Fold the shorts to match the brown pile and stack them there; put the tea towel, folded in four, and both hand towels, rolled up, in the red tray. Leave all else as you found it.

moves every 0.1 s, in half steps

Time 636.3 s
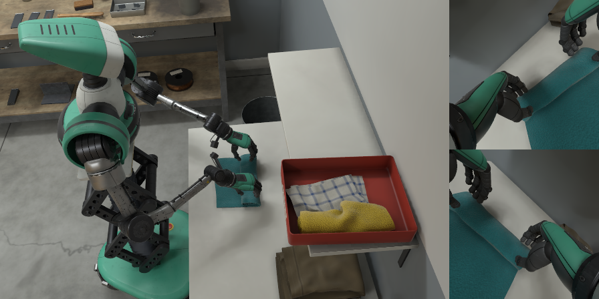C548 R505851508508599507597491523034t515522624i521571625m504571625r488571622l472573609e412804441 L503852550509599493401509514034t515478624i521429625m504429625r488428622l473426610e405805607

R537482502497498535500e575478521 L535480499500502536500
R543488502498498537500 L542488499500502536500
R546494504498498532500 L544494500500504532500
R543500502498498524500 L542502499500504525500
R530504502497498516500 L529504499499502517500
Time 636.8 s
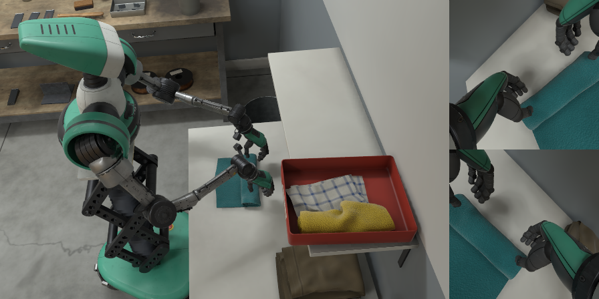C548 R515850508480598504595519525034t515522624i521571625m504571625r488571622l472573609e431798450 L513850550480598493403481517034t515478624i521429625m504429625r488428622l473426610e424797599

R515504501499500511500 L515504499501500510500
R504502501499500504500 L504502501502500506500
hold
hold
hold
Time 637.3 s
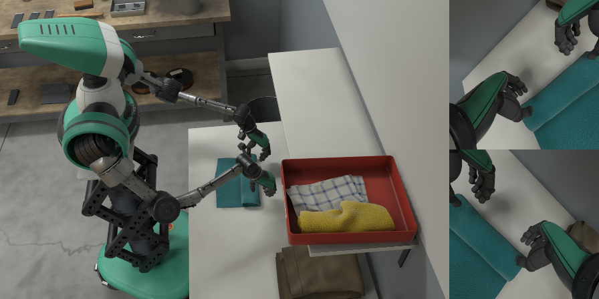C548 R516850509476597504594522525034t515522624i521571625m504571625r488571622l472573609e434797453 L514851550476597494404477517034t515478624i521429625m504429625r488428622l473426610e428796596

R496500499501502496500 L496500499501500496500
R489498499501502491500 L490498501499498490500
R480498498502500487500 L484498501499498485500
R474498498503500484500 L479498501499498484500
R472500497502502482500 L477500499498498482500
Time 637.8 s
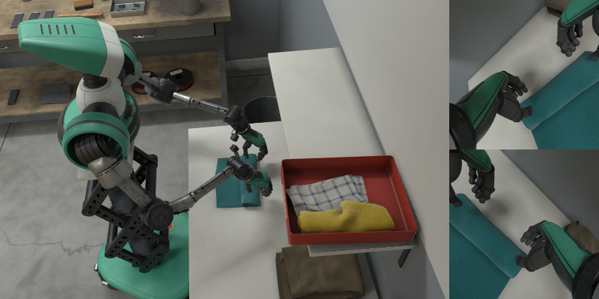C548 R512850508487599506596511524034t515522624i521571625m504571625r488571622l472573609e428800448 L511851550487599493402488516034t515478624i521429625m504429625r488428622l473426610e422799600

R474498498502502482500 L475500502498498482500e462514530
R472500499502502482500 L475500502500498481500
R470502500502500482500 L475500500500498481500
R466504499502500482500 L472502499498500482500
R465506497502500482500 L468506500498500482500
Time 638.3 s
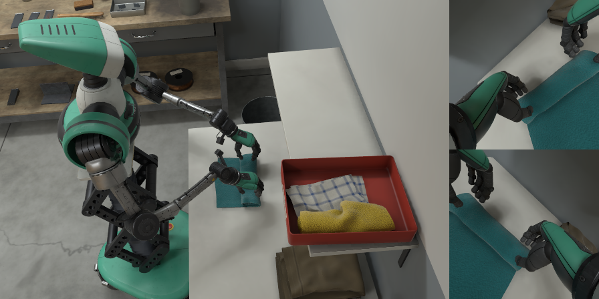C548 R506850508502600508597496523034t515522624i521571625m504571625r488571622l472573609e417803441 L505851550503600492401504515034t515478624i521429625m504429625r488428622l473426610e411802607

R464510500502502482500 L468512498501498483500
R466514499502502482500 L470516500501498483500
R474518498501500483500 L478518499499498484500
R485522499501500485500 L485520501499500485500
R490526501500500487500 L489526499500500487500
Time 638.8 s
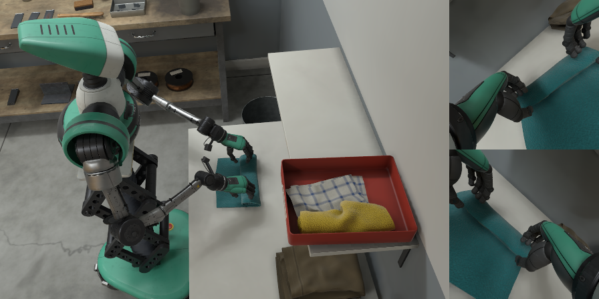C548 R499855507519598510595479522034t515522624i521571625m504571625r488571622l472573609e404805439 L499856549520598492403521514034t515478624i521429625m504429625r488428622l473426610e399806608

R492530501501500489500 L492530501501500489500
R496528499502500493500 L496528499499500492500
R497522499501500496500 L498522501
hold
R500504500 L500504500
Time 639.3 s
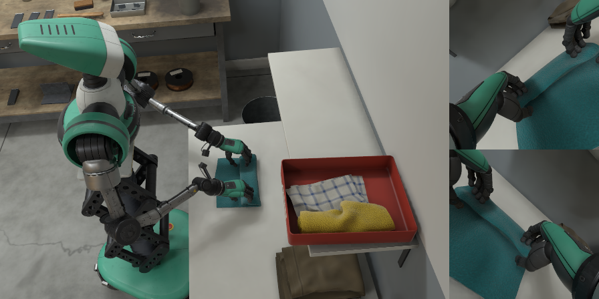C548 R498860507524596510594474522034t515522624i521571625m504571625r488571622l472573609e400807440 L498861549525597492404526514034t515478624i521429625m504429625r488428622l473426610e395807606

hold
Rm500499500
Rt500503500i500498500m500498500r500497500l500497500 Lt500498500i500502500m500502500r500503500l500501500
R502500499499500498500t500505500i500496500m500496500r500495500l500495500 L502500499501500497500t500496500i500505500m500505500r500506500l500503500
R504500501i500496500m500496500r500495500l500495500 L504498499503498497500t500496500l500504500
R504500501499500496500t500504500i500495500m500496500r500494500l501495500 L504500499503498495500t500496500i500505500m500505500r500506500l500504500
R504500501500500494500t500504500i500495500m500496500r500494500l501495500e499500503 L504500499500500494500t500496500i500505500m500505500r500506500l500505500
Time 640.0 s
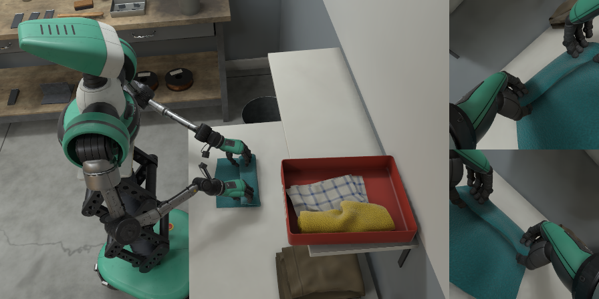C548 R499860507527596510593472522024t515528624i521566625m504567625r488565622l472567609e400807441 L499861549528596493405528513024t515473624i521434625m504434625r488435622l473431610e395808605

R504502501502500493500t500504500i500495500m500496500r500494500l500495500e496502501 L504500501498500494500i500505500m500505500r500506500l500505500
R504502501502500493500t500504500i500495500m500496500r500494500l500496500e495502504 L506500500498500494500t500496500i500505500m500505500r500506499l500505500
R504500501500502494500t500504500i500495500m500496500r500494500l500496500 L506502498500500494500t500496500i500505500m500505500r500506499l500506500
R504498501502502493500t500504500i500494500m500496501r500494499l500496500 L504500499499500492500i500506500m500505500r500506500l500506500
R504500501503500495500t500504500i500494500m500496501r500493499l500496500 L503500501498500494500t500496500i500506500m500505500r500505500l500506500
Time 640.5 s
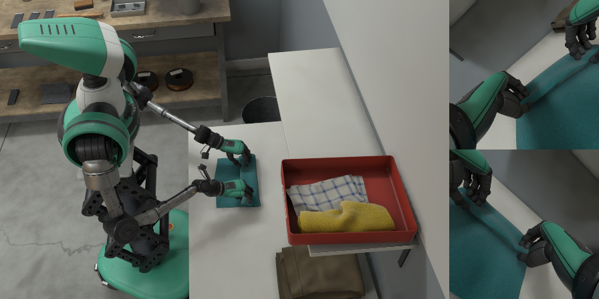C548 R500860508532594511592466521013t515532624i521560626m504561625r487558622l472561609e398808442 L500861549533594492407534513012t516468624i521440626m504441625r488443622l473439610e393808603

R503500501501500496500t500505500i500494500m500495500r500494499l500496500 L504500501499500496500t499496500i500506500m500505500r500505500l500506500
R503500501501500496500t499505500i500493500m500494500r500494500l500496500 L504500501499500496500t499495500i500507500m500505500r500506500l500506500
R503502501501500496500t499506499i500493499m500494499r500495500l500495500 L502500499501500496500t500495500i500507499m500505500r500505500l500506499
Rt499507499i500491498m500494499r500494500l500495500 Lt500495500i500508498m500505500r500506500l500506499
R499500498t499503499i500492498m500494499l500495500 L500500500499498498500t500493500i500507498m500506500l500505500
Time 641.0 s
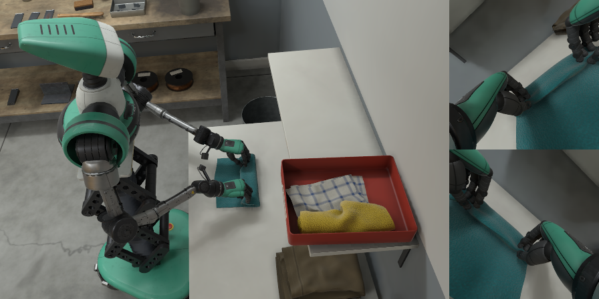C548 R501860508536593512590462521004t516535625i522553626m504555626r487550622l472553609e397808443 L501860549537593492408537513003t515465625i521447626m504447626r487451622l472449609e392809603

Rm500494499l500495500 Lt500495499i500505499m500507499
Rm500494499 Lt500490497i499506498m500504498
Rm500493499 Lt501484495i499510497m501506497
Rt500510497i499495498m501497498 Lt502478493i499512496m501507496
R502502499t501516495i499492497m501496497
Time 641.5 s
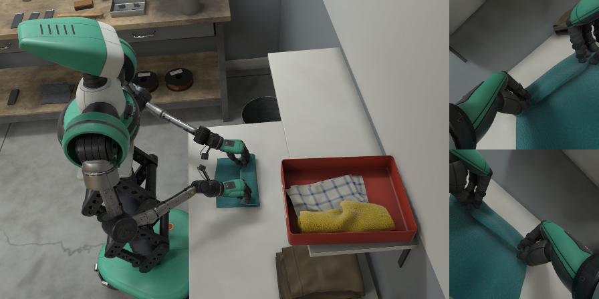C548 R501859508536593511590462521002t515534625i522550626m504552626r487547622l472549609e397808443 L501860549537592492408538512000t515464626i522449626m504448627r488452622l472451610e392809602

R502500499t501521494i498490496m501495497 L501498502
R504496499 L504494501
R508494499 L509494501
R513494500 L511494502
R515496499 L513496502
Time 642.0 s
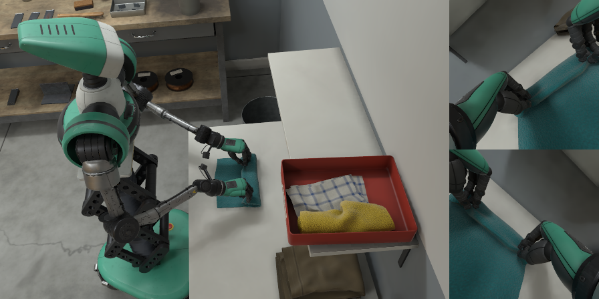C548 R503858508536593511590462521000t515536625i520551626m504553627r487547622l472549609e399808443 L503859549537593492408538512000t516464626i523450626m503448627r488453622l472451610e393809602

R516498499 L515496501
R518498498 L517498501
R517500501 L517498501
R517500501 L515500501
R517500501 L513500502
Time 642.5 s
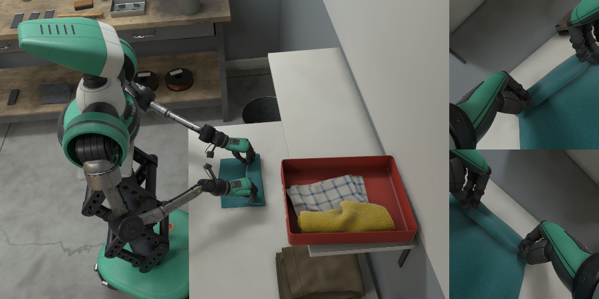C548 R507858508536593511590462521000t515536625i520551626m504552627r487547622l472549609e402808444 L507859549537593492408538512000t516464626i523450626m503448627r488453622l472451610e396809602

R516500499 L513500502
R516500499 L513500502
R513502500 L511500501
R509502501 L506502500
L503500501
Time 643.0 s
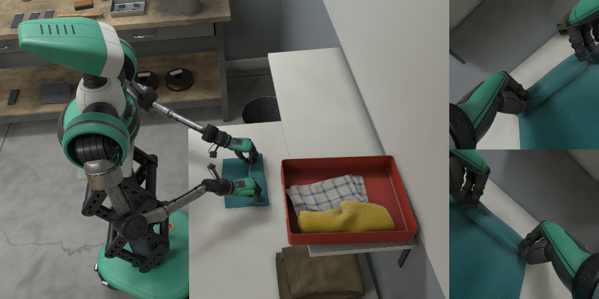C548 R511858508536593511590462521000t515536625i520551626m504553627r487547622l472549609e405808445 L510859549537593492408538512000t516464626i523450626m503448627r488453622l472451610e399808601

R502500499
hold
hold
R501496497 L502496499
R502490499 L502492499
R502486499 L503488501
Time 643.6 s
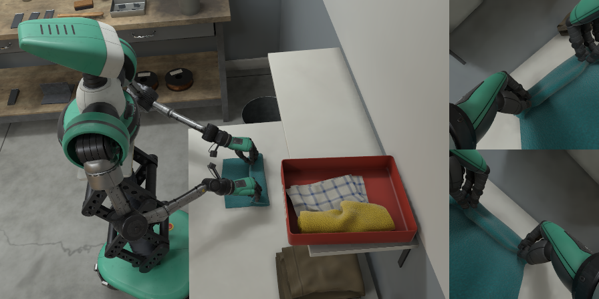C548 R511857508536593511590462521000t515537625i520551626m504552627r487547622l472549609e405808445 L510858549537593492408538512000t516464626i523450626m503448627r488453622l472451610e399808601

R503486501 L503486501e509494514
R507486502 L506486500e513492513
R513488500 L511488501e513494506
R516492499 L515492501e513496500
R517498501 L515496501e514498497
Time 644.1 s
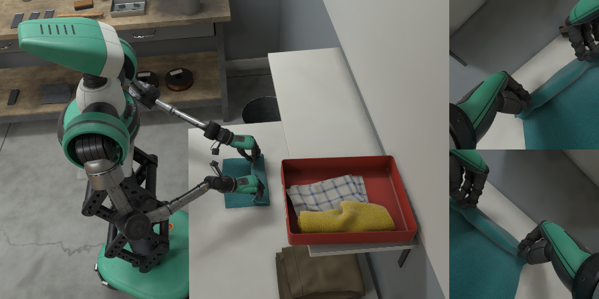C548 R514854508536593511590462521000t515537625i520551626m504552626r487547622l472549609e408807445 L513855550537593492408538512000t516464626i523450626m503448627r488453622l472451610e402807603

R519500500 L517498501500502500500e513498496
R519502500 L517502501
R515504501 L515506501
R509508501 L509508501
R504512501 L503510501
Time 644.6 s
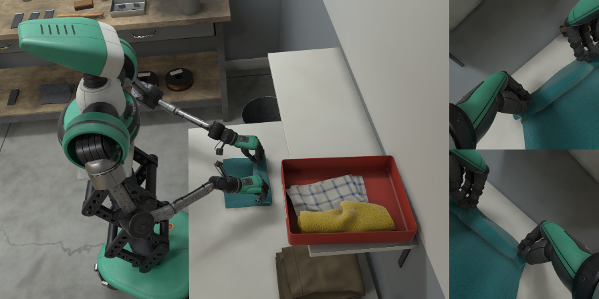C548 R518856509536593511590463521000t515537625i520551626m504552626r487547622l472549609e411807446 L516856550537593492408538513000t516464626i523450626m503448627r488453622l472451610e405806601

R500514500 L500514500
R497514499 L497514499
R497512499 L496512499
L498508501
hold
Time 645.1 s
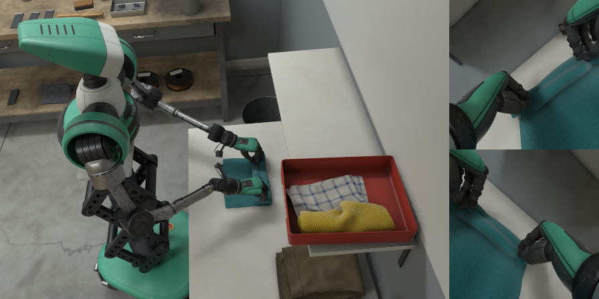C548 R518858508536593511590462521000t515537625i520551626m504552626r487547622l472549609e411807448 L516859550537592492408538513000t516464626i523450626m503448627r488453622l472451610e405807600

R500504500
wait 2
R494502500499500498500 L496500501
R489502499 L490498501501500497500
R485502499499500496500 L486498503502500493500
R480500496499500492500 L482500502501498491500
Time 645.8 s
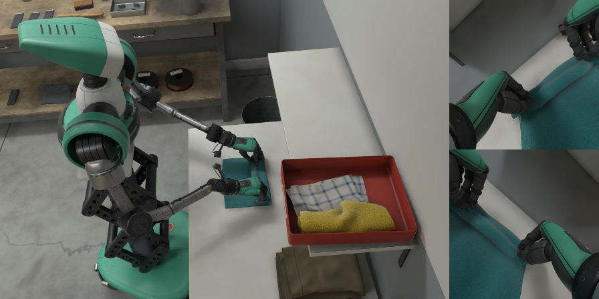C548 R516858508537592511590461521000t515537625i520551626m504552626r487547622l472549609e408808448 L515858550538592492409539513000t516464626i523450626m503448627r488453622l472451610e402808600

R476500498499500490500 L479500501501498491500
R477504499497500492500e469506502 L478502499504500492500
R478506499497500492500e470506506 L478504499503500490500
R480508498499500492500e467508509 L481508500501500491500
R482508498499500492500e472508510 L484508501502500493500m501508496
